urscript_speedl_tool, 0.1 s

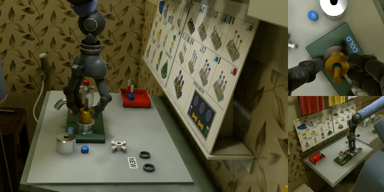R -135 412 1014, -1 100 0, -90 0 44, 42, tips 0 -33 176, 15 31 179, -15 31 178. Camera 510, 3 33 94, 100 -10 0

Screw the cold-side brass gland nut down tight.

speedl(in_tool([-0.001, -0.002, 0.005, 0.00, 0.00, -1.74]), a=5)
rq_move(185)
set_thumb([0.000, 0.000, 0.000])
set_index([0.000, 0.000, 0.000])
set_middle([0.000, 0.000, 0.000])
